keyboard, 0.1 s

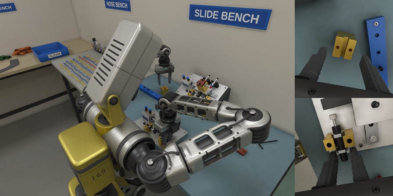R 49 609 568, -3 100 -2, 78 4 63, 22. L 75 571 1036, 0 100 0, -98 0 -21, 58. Base. Camera 659, -3 55 83, 100 6 0

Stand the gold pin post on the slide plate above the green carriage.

R> r7 L> f5
